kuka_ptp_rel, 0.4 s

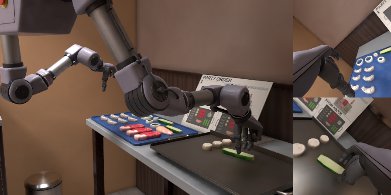R joints 9 24 80 24 -53 -1, 526 -450 912, 0 0 -100, 100 -6 0, 38, tips 15 20 124, 23 73 126, 5 73 125, -11 40 66, -27 37 59. L joints -3 2 125 157 62 -166, 513 236 1088, 39 28 -88, -86 -23 -45, 96, tips 15 12 123, 26 -105 124, 5 -106 125, -16 -106 122, -40 -102 103. Torso joints 622. Base. Camera -418 -838 1261, 74 66 -17, 67 -75 0

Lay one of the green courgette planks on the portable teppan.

R: PTP_REL {A1 0.42, A2 -3.11, A3 -1.88, A4 -2.96, A5 1.55, A6 -0.22}
R: GRIP(26.7)
R: SET_thumb({thumb_x -0.1, thumb_y 6.5, thumb_z 0.3})
R: SET_index({index_x -1.0, index_y -5.8, index_z 0.3})
R: SET_middle({middle_x 0.0, middle_y -4.6, middle_z 0.3})
L: PTP_REL {A1 0.00, A2 -0.06, A3 -0.01, A4 -0.03, A5 -0.02, A6 -0.03}
